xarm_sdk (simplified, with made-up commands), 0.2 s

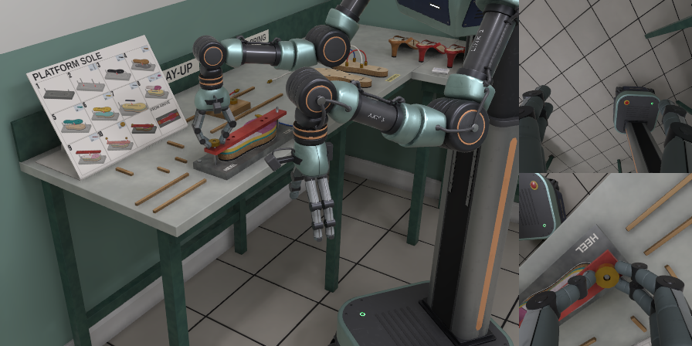R 574 -197 891, -1 0 -100, 100 -2 -1, 21, tips 0 -19 145, 12 19 146, -12 18 146. L 528 335 971, 0 0 -100, 0 -100 0, 126, tips 0 75 145, 12 -74 147, -12 -74 147. Base. Camera 913 1260 1584, -27 -84 -47, -95 31 -2
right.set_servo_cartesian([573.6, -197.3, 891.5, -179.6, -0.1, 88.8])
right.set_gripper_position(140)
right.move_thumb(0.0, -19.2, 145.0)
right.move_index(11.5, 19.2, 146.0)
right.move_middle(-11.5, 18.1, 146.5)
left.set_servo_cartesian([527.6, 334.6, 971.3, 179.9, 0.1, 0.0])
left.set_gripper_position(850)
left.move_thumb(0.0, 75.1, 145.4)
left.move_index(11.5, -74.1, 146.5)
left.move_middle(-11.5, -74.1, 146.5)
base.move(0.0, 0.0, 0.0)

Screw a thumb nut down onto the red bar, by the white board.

right.set_servo_cartesian([573.8, -196.5, 891.0, -179.6, 0.0, 59.8])
right.set_gripper_position(39)
right.move_thumb(0.0, -12.0, 142.4)
right.move_index(11.5, 12.0, 143.6)
right.move_middle(-11.5, 12.9, 145.1)
left.set_servo_cartesian([527.7, 334.3, 971.4, 180.0, 0.1, 0.0])
base.move(0.1, 0.0, 0.0)
